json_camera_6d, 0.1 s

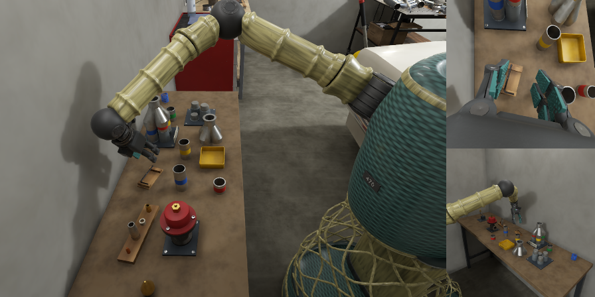R -272 15 914, 17 35 92, 95 20 -25, 55. Camera 735, 0 -76 -64
{"arm": {"position": [-0.272, 0.015, 0.914], "rotation": [0.272, -0.914, 0.300, 0.947, 0.199, -0.252], "gripper": 0.055}}

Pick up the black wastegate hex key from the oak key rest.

{"arm": {"position": [-0.284, 0.031, 0.926], "rotation": [0.272, -0.914, 0.300, 0.947, 0.199, -0.251], "gripper": 0.034}}
